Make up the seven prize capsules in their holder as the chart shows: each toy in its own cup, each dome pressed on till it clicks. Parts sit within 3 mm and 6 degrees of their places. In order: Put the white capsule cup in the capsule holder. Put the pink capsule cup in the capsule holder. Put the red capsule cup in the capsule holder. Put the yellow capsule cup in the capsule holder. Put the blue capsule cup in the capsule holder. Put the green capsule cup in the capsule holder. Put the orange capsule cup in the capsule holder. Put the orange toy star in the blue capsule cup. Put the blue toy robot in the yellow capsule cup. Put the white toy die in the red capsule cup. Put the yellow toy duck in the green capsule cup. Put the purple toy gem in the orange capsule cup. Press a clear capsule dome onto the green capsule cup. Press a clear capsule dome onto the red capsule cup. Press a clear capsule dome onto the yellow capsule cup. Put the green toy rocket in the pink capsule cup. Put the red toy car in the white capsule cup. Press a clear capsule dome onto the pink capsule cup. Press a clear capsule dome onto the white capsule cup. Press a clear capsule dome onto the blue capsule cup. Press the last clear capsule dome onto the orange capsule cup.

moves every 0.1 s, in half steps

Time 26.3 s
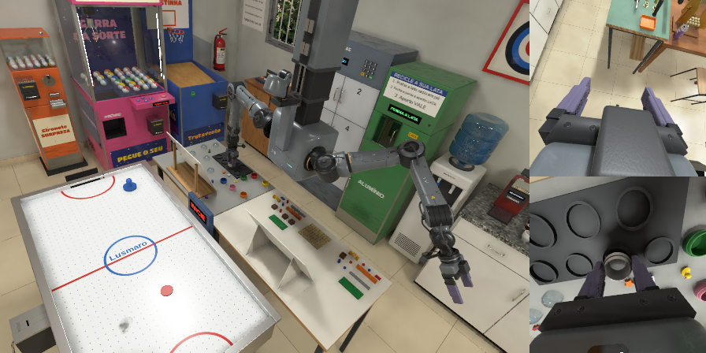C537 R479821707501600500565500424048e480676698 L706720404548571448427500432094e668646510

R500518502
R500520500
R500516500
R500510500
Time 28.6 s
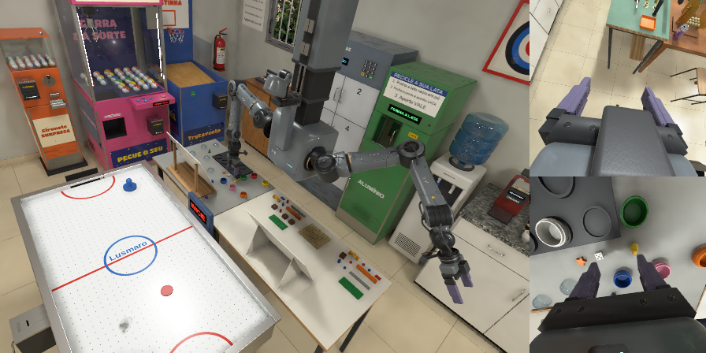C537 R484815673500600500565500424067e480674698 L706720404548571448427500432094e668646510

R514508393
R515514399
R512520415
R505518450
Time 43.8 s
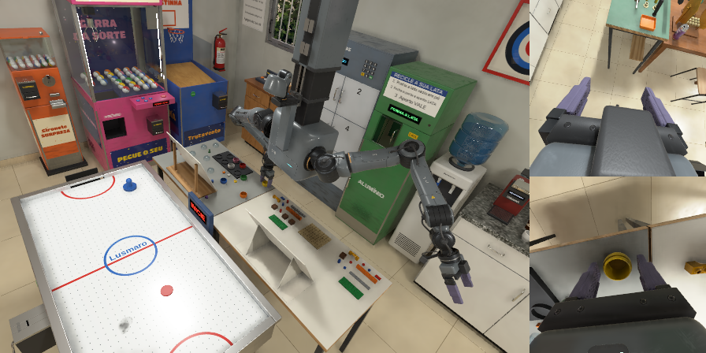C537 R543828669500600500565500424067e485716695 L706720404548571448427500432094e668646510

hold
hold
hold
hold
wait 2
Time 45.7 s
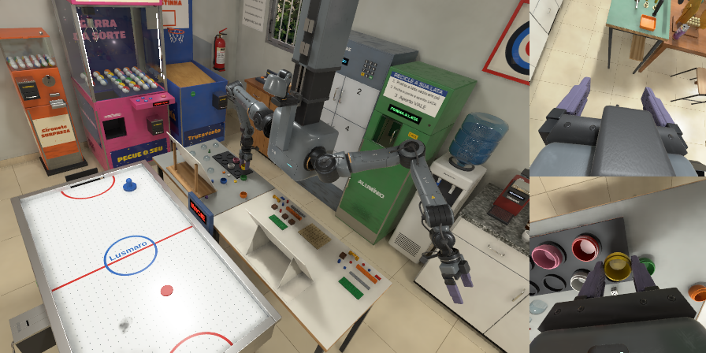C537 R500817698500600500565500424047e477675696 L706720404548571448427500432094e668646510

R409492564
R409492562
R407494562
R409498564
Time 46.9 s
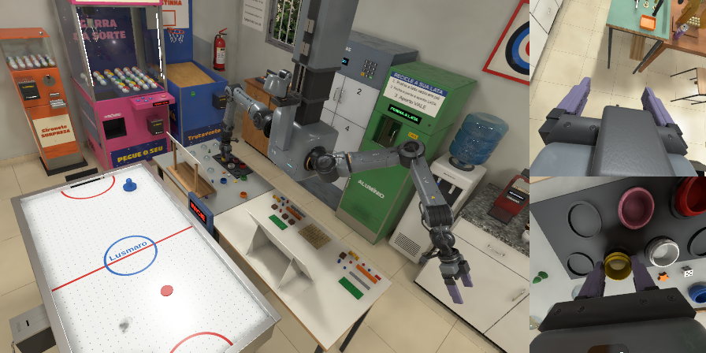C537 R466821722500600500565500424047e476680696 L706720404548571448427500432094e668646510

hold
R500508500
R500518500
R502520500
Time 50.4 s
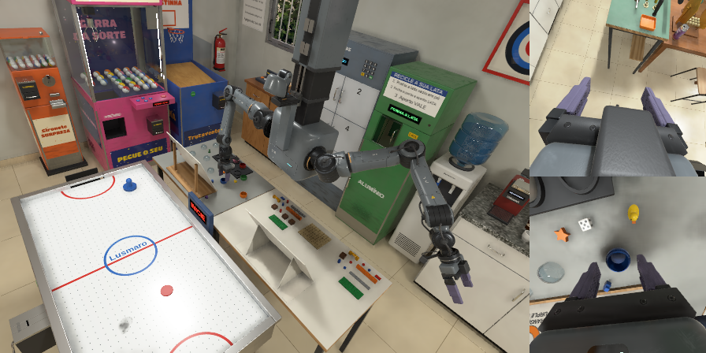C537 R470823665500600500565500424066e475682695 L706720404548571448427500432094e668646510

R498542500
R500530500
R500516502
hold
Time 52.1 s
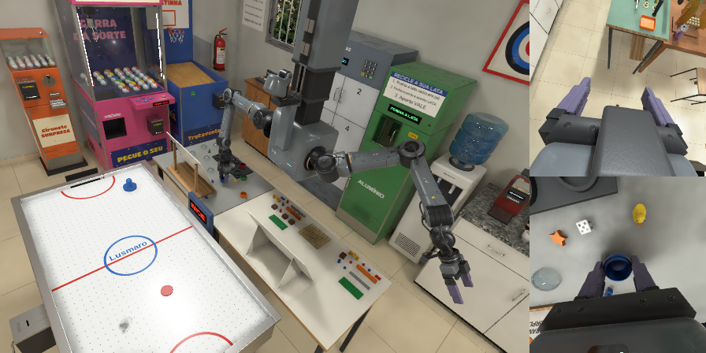C537 R470827666500600500565500424048e474685695 L706720403548571448427500432094e668646510

R482470574
R478476594
R478480598
R475484599
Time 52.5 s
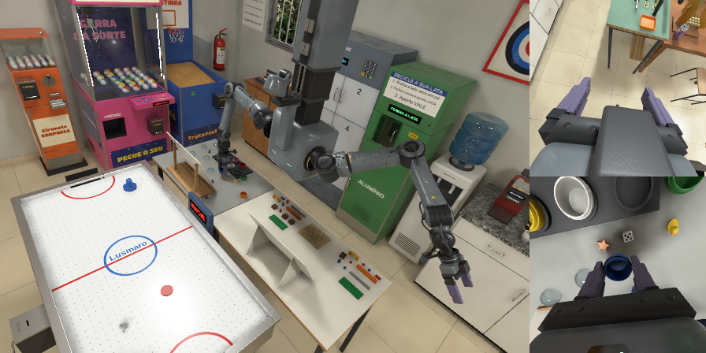C537 R465820686500600500565500424048e476676696 L706720404548571448427500432094e668646510

R477486600
R477486600
R477488600
R475490599
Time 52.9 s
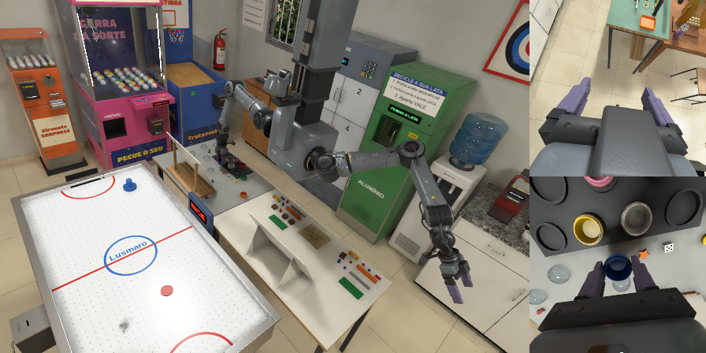C537 R460817708500600500565499424048e476674696 L706720404548571448427500432094e668646510

R475492599
R477494600
R477498600
R481512582
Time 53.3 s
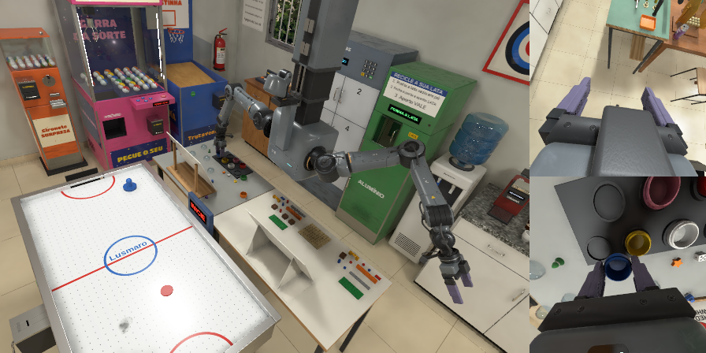C537 R455815727500600499565499424048e476679696 L706720404548571448427500432094e668646510

R488530551
R496534524
R499518508
hold
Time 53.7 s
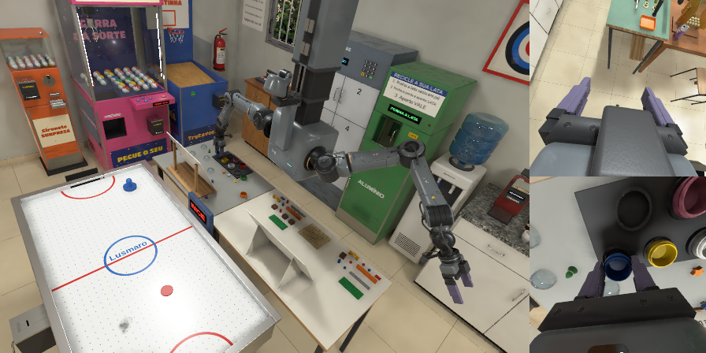C537 R453821737500600499565499424048e476689696 L706720403548571448427500432094e668646510

hold
hold
R502512500
R502520500
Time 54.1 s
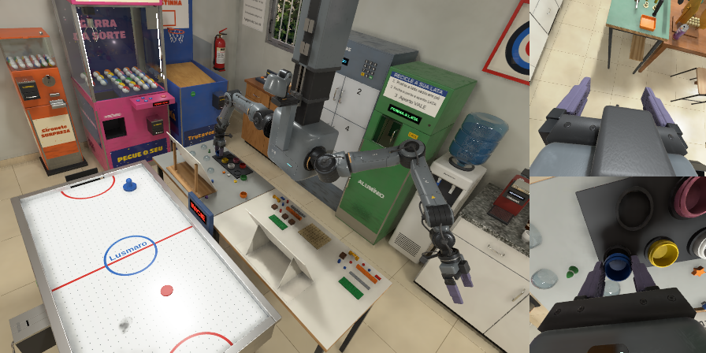C537 R453822738500600500565500424048e476690696 L706720404548571448427500432094e668646510

R502522498
R500516502
R500510502
hold
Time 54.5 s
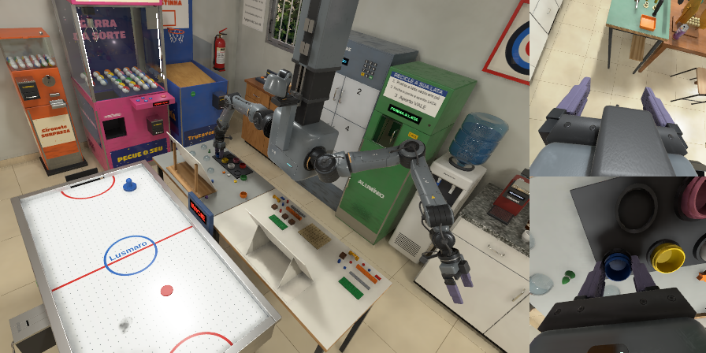C537 R453825738500600500565500424048e476693695 L706720404548571448427500432094e668646510

R500500500
hold
R500500500500500500515
hold
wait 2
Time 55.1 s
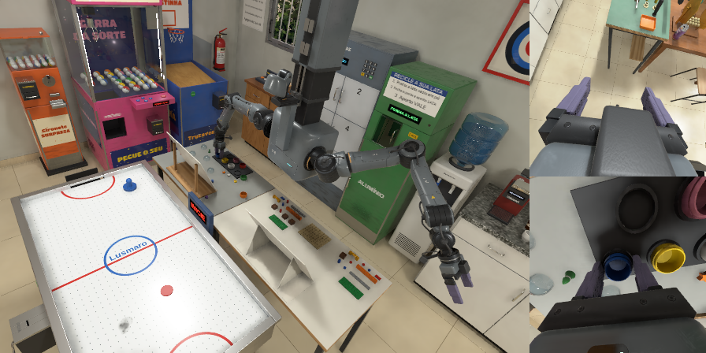C537 R453825738500600500565500424060e476693695 L706720404548571448427500432094e668646510

hold
hold
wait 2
R500474498500498500504
R508450491500494500500
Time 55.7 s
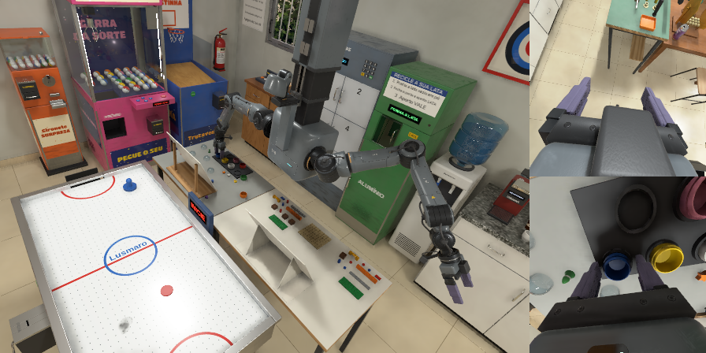C537 R453823737500600500565500424063e476691696 L706720403548571448427500432094e668646510

R528454469500476500500
R552474439500456500500
R567488423500448500500
R568492421500448500500
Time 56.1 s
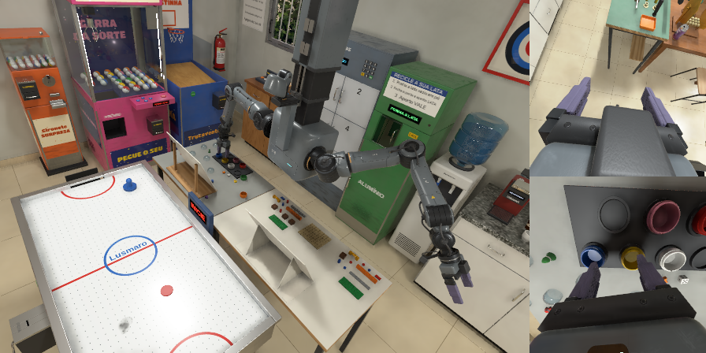C537 R463816726500600500583500445067e476677696 L706720403548571448427500432094e668646510

R567494423498448500500
R567496423498448500500
R569500423500448500500e502486498
R567500423500448500500e506490501
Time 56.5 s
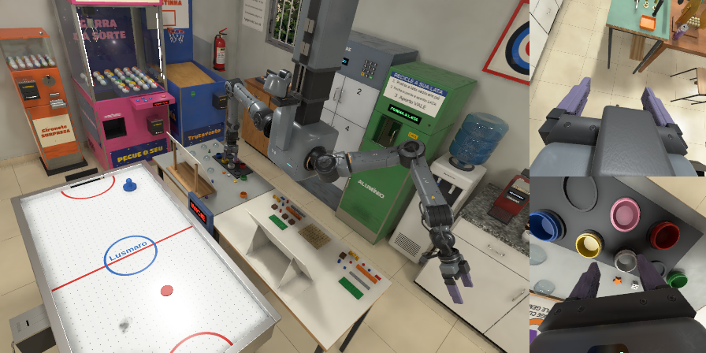C537 R478815709500600500598501482067e476671695 L706720404548571448427500432094e668646510

R567502423500448498500e502498500
R567504423500448498500
R567506423498448500500
R567508423498448500500
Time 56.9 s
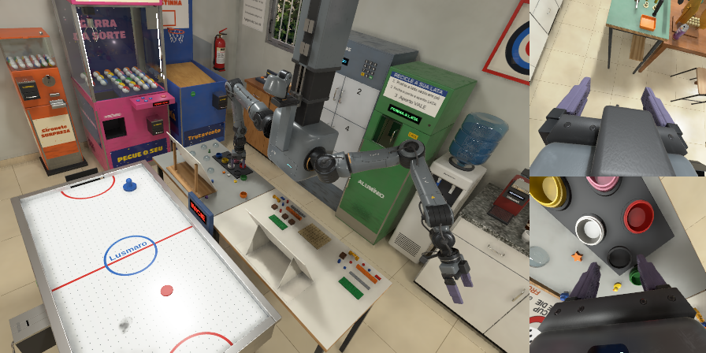C537 R493816692500600500598500522067e476672695 L706720404548571448427500432094e668646510

R562514430500450500500
R552518439500456500500
R531516465500474500500
R510510490
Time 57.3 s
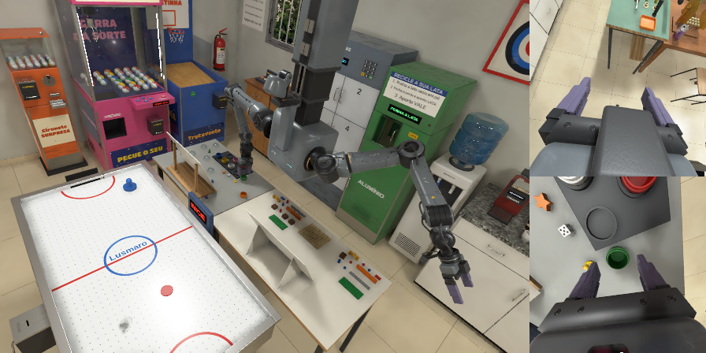C537 R504819680500600500587500549067e476680696 L706720404548571448427500432094e668646510

R500504500
hold
hold
R498520500
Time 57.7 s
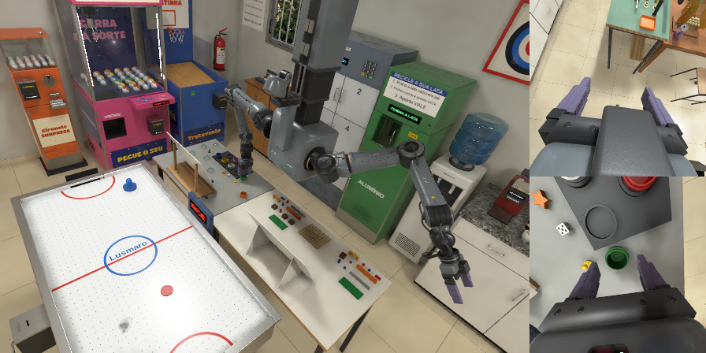C537 R504820680500600500586500550067e476681696 L706720404548571448427500432094e668646510

R496540499
R498542498
R500530500
R500516502
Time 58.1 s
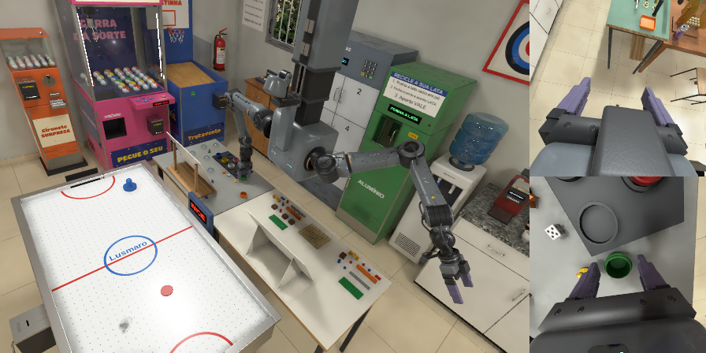C537 R504828680500600500586500550067e476688696 L706720404548571448427500432094e668646510

hold
hold
hold
R500500500500500500477
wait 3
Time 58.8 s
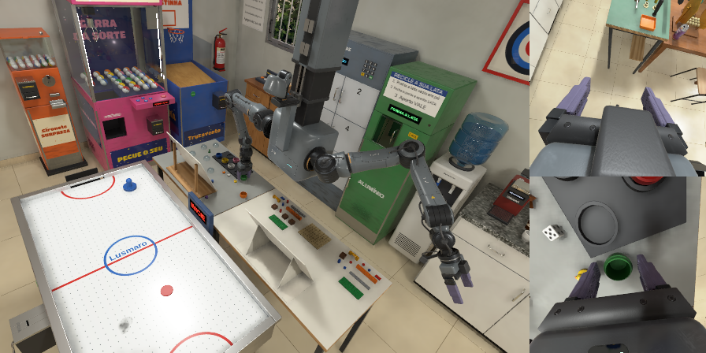C537 R504828680500600500586500550062e476689696 L706720404548571448427500432094e668646510

hold
hold
hold
hold
R498484502500500500494
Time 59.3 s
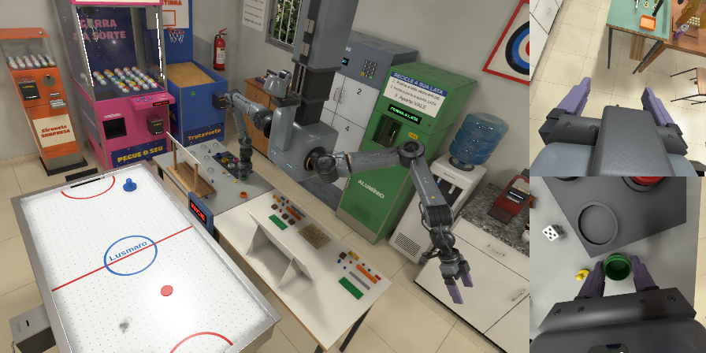C537 R504828679500600500586500550048e476689696 L706720404548571448427500432094e668646510

R495460505
R479448523
R456456549
R449480557
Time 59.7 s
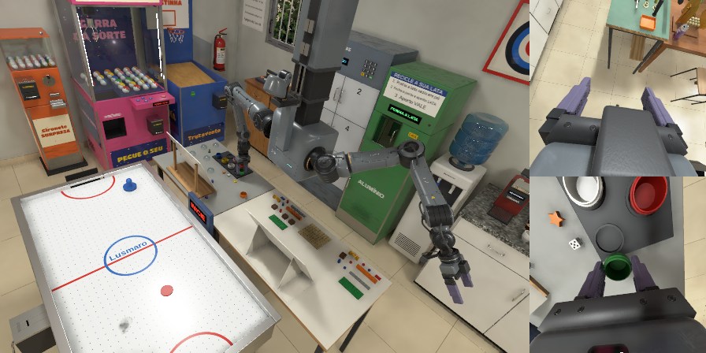C537 R497818687500600500586500550048e475677695 L706720404548571448427500432094e668646510

R456508549
R472518529
R488512512
hold
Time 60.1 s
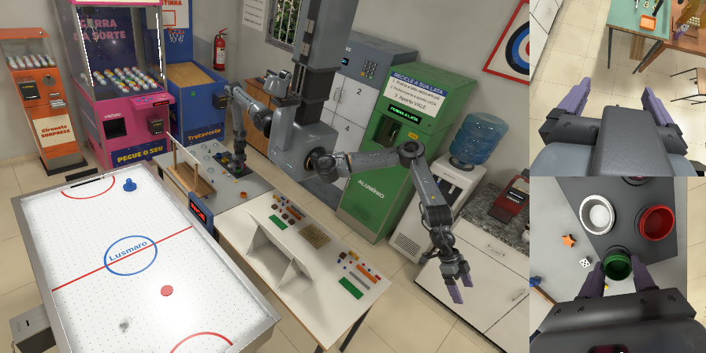C537 R492821692500600500586500550048e475677695 L706720404548571448427500432094e668646510

hold
hold
R500508500
R500518500
R500520500
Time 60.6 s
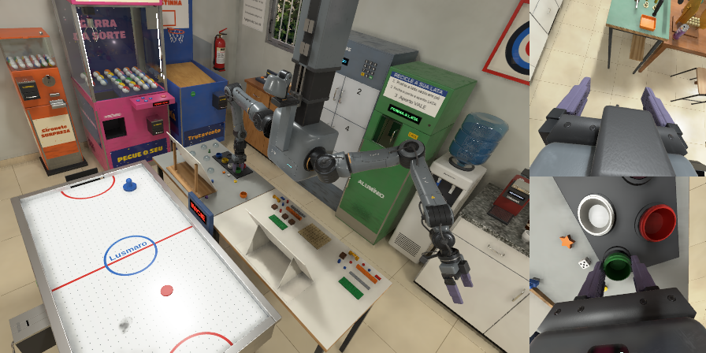C537 R492823692500600500586500550048e475679696 L706720404548571448427500432094e668646510

R500518500
R500510500
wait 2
R500500500500500500515
hold
R500500500
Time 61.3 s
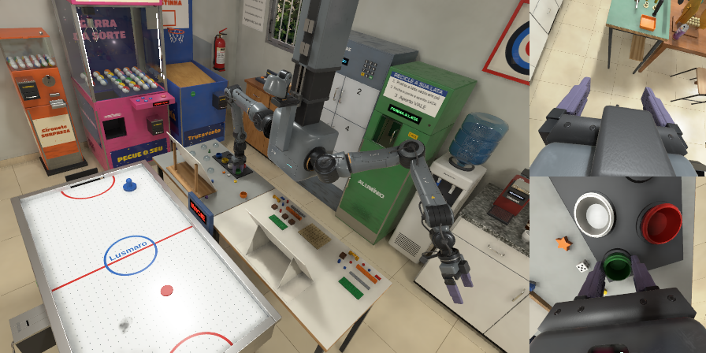C537 R492825692500600500586500550048e475681696 L706720404548571448427500432094e668646510

hold
hold
hold
hold
hold
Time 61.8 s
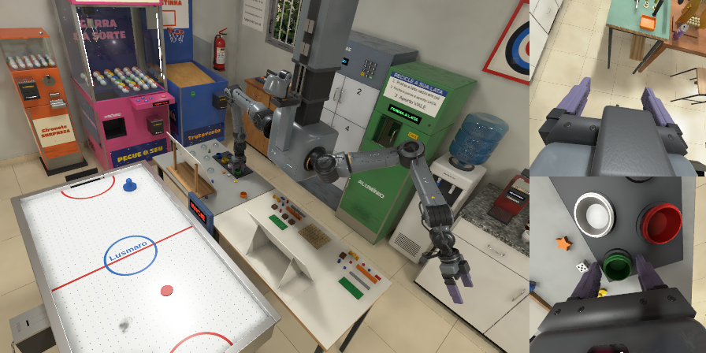C537 R492825692500600500586500550063e475681696 L706720404548571448427500432094e668646510

R501474492500500500504
R506450481
R512456447
R521474412
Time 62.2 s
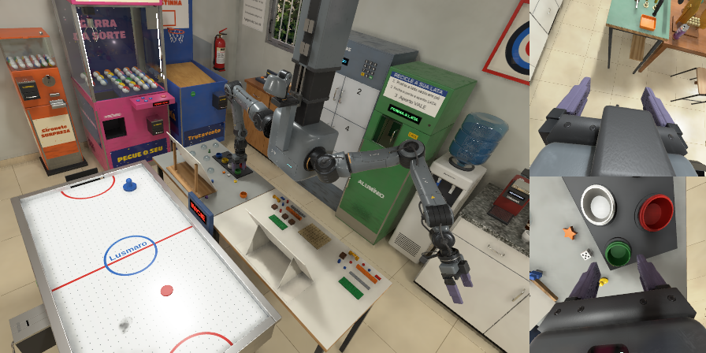C537 R494818687500600500586500550067e475675695 L706720404548571449427500432094e668646510

R526488393
R527492391
R527496391
R527500391
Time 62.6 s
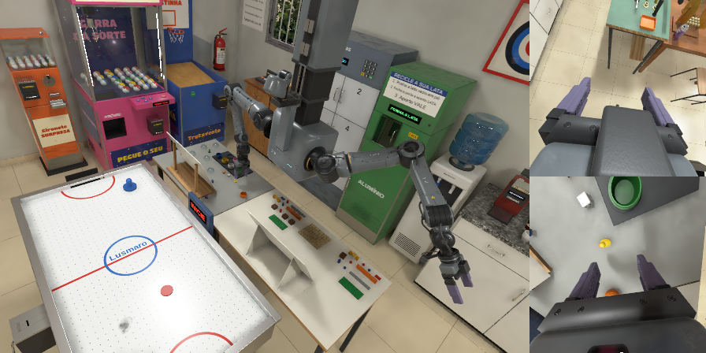C537 R499815666500600500586500550067e475680695 L706720404548571448427500432094e668646510

R527502391
R524506393
R523514400
R520520414
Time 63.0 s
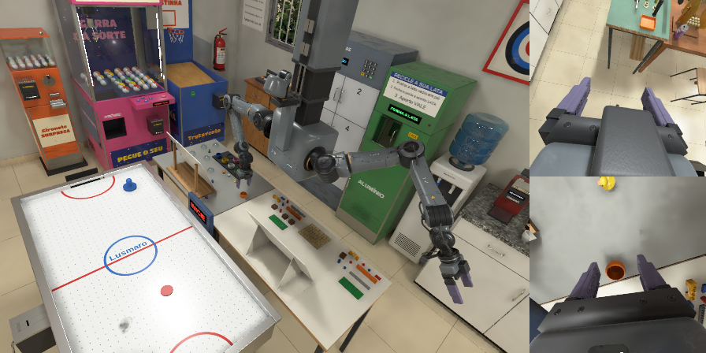C537 R504817642500600500586500550067e474697694 L706720404548571448427500432094e668646510

R514516450
R503510482
R500504502
hold
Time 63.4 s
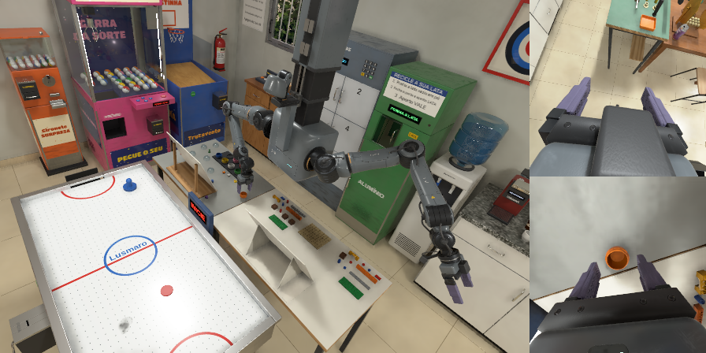C537 R506820633500600500586500550067e474705692 L706720404548571448427500432094e668646510

hold
hold
R498522500
R496540497
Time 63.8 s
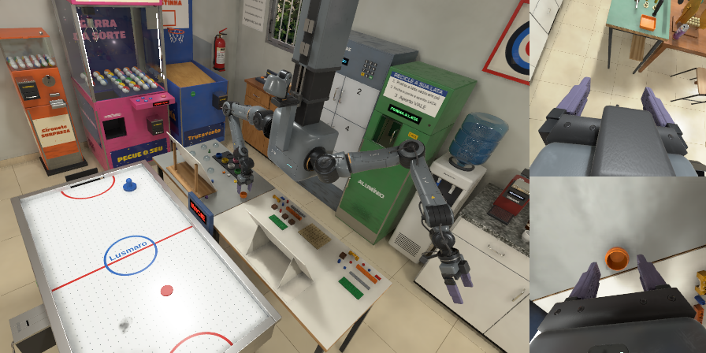C537 R506820633500600500586500550067e474706692 L706720404548571448427500432094e668646510

R499540496
R500530500
R500516502
hold
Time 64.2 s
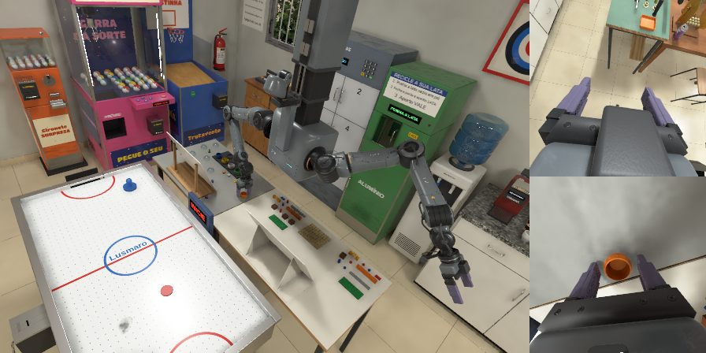C537 R506828633500600500586500550067e475711690 L706720404548571448427500432094e668646510

hold
R500500500500500500477
R500500500
hold
hold
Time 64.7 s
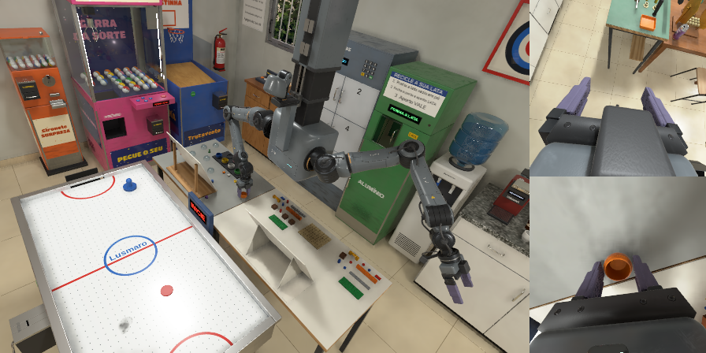C537 R506828633500600500586500550048e475711690 L706720404548571448427500432094e668646510

hold
hold
R500494500500500500494
R500470500
R497446507
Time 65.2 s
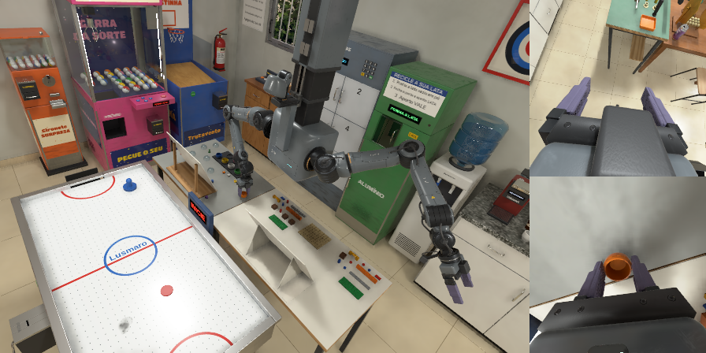C537 R506825633500600500586500550048e475709691 L706720404548571448427500432094e668646510

R486448542
R477464579
R471480600
R470490604
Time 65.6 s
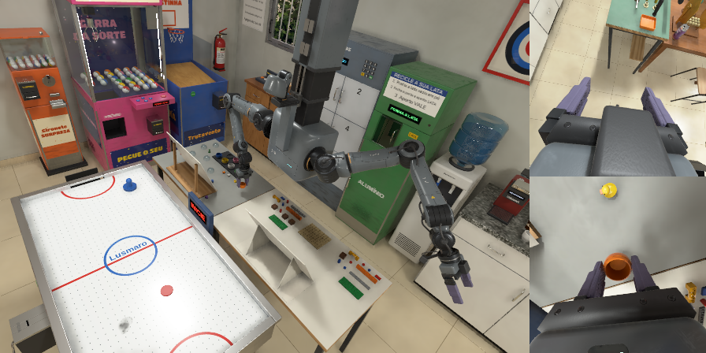C537 R502817647500600501586500550048e474690695 L706720404548571448427500432094e668646510

R468494606
R468494606e506436501
R468494606e508444501
R468496606
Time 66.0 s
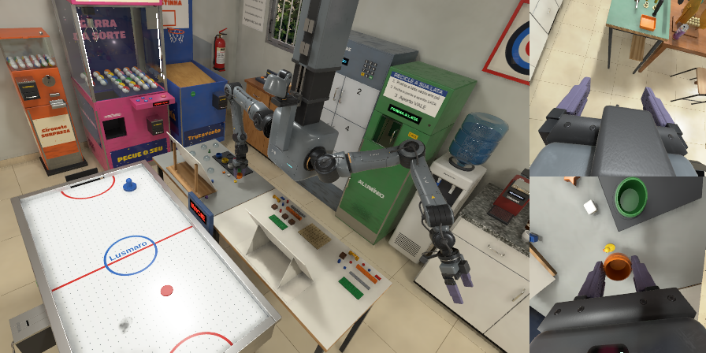C537 R495816671500600500586500550048e475675695 L706720404548571448427500432094e668646510

R470498606
R470498606
R470500606
R470500606
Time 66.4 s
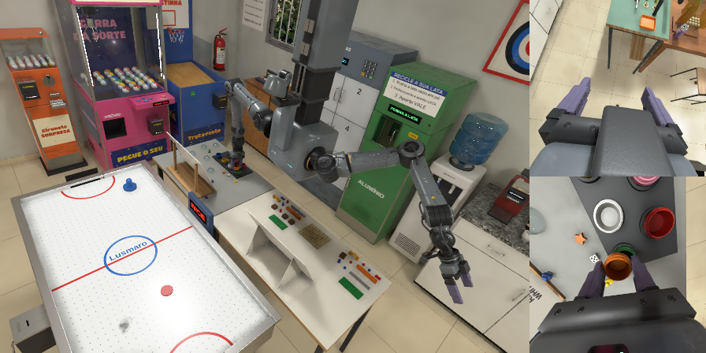C537 R489815691500600500586500550048e476671695 L706720404548571448427500432094e668646510

R468500606
R468500606
R470502606
R470504606
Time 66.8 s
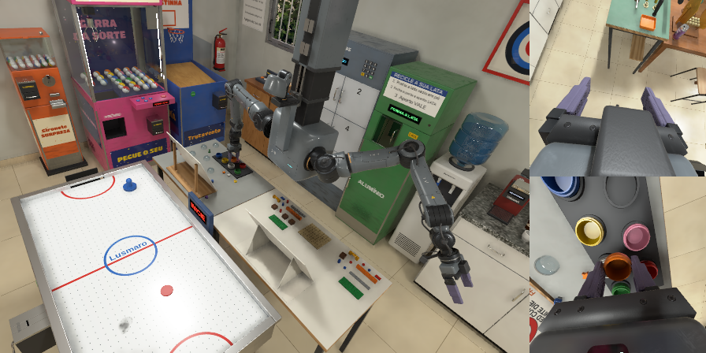C537 R482815715500600500586500550048e476673695 L706720404548571448427500432094e668646510

R468506604
R469510600
R477520579
R486530554
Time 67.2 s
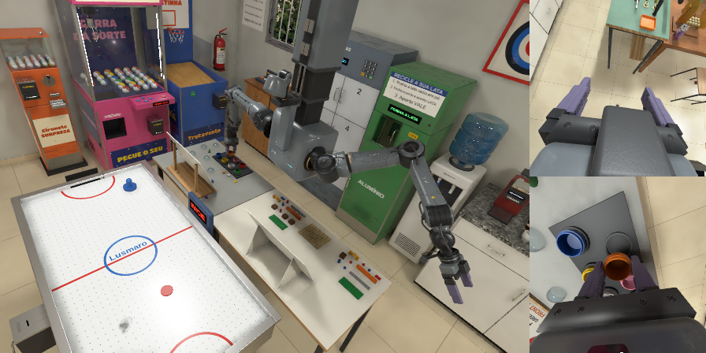C537 R474818739500600500586500550048e476684696 L706720404548571448427500432094e668646510

R493522525
hold
R498500502
hold
